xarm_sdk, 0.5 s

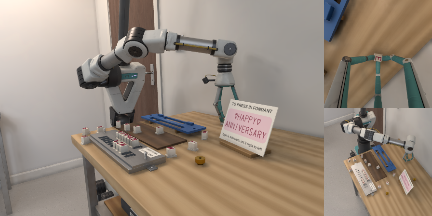R 628 232 26, 0 0 -100, -14 99 0, 15, tips 0 -17 198, 12 12 198, -7 4 195. Camera 1302 -502 268, -84 52 -19, 53 85 -4
arm.set_servo_cartesian([627.9, 231.8, 25.7, 179.8, 0.1, -171.9])
arm.set_gripper_position(72)
arm.move_thumb(0.0, -16.6, 198.0)
arm.move_index(12.0, 11.8, 198.2)
arm.move_middle(-7.0, 4.1, 195.4)

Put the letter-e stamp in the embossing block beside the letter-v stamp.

arm.set_servo_cartesian([626.6, 201.5, 83.5, 179.9, 0.9, -163.3])
arm.set_gripper_position(91)
arm.move_thumb(0.0, -15.4, 198.2)
arm.move_index(13.2, 3.3, 197.8)
arm.move_middle(-14.3, 9.2, 198.5)
